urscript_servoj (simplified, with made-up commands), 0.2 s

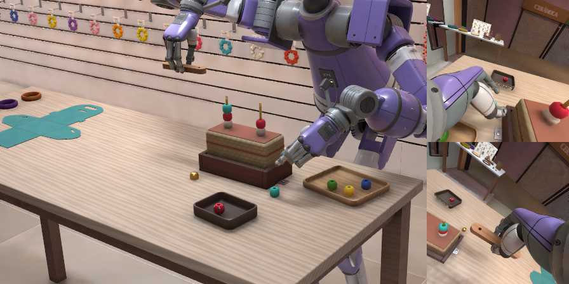R joints 148 46 -90 111 79 -85 66, 540 -131 254, 0 0 -100, 100 0 0, 17, tips 15 31 124, 23 63 125, 6 63 125, -10 43 56. L joints 52 47 -11 114 53 -56 65, 581 201 87, 26 -71 -65, -94 -34 -1, 22, tips 15 -21 124, 15 -73 126, 6 -43 74, -10 -40 66. Torso joints 325. Base. Camera 1856 1077 736, -71 -60 -36, -63 77 -5
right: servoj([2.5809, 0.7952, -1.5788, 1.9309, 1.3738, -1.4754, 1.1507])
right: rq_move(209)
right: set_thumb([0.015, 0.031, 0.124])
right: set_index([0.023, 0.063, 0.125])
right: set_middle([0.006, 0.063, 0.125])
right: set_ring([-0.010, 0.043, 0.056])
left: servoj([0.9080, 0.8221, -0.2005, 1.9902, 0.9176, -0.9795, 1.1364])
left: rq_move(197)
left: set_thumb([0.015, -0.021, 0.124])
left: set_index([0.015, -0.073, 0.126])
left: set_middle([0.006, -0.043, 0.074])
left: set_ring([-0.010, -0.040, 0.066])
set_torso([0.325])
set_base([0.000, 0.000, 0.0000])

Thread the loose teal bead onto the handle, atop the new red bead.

right: rq_move(247)
right: set_thumb([0.017, 0.049, 0.118])
right: set_index([0.022, 0.054, 0.122])
right: set_middle([0.005, 0.055, 0.121])
left: servoj([0.8283, 0.7804, -0.1660, 1.9275, 0.8551, -0.8793, 1.1531])
left: rq_move(196)
left: set_thumb([0.016, -0.021, 0.125])
left: set_index([0.015, -0.073, 0.125])
left: set_middle([0.006, -0.044, 0.074])
